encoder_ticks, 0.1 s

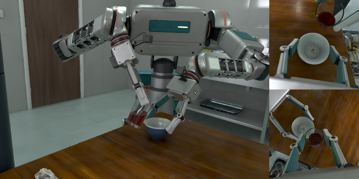R joints 76 34 -55 91 -135 97 -68, 692 -149 889, 28 41 -87, 96 -12 25, 56. L joints 72 16 -75 88 -146 59 3, 673 -95 802, 43 -59 -68, -80 -60 0, 94. Torso joints 207. Camera 1373 -193 1093, -97 2 -25, 1 100 3
2916,2436,1417,3081,511,3151,1278,56,2868,2228,1196,3054,389,2718,2081,94,207

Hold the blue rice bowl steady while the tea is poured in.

2960,2411,1357,3045,512,3154,1153,47,2869,2228,1195,3054,389,2719,2081,88,207
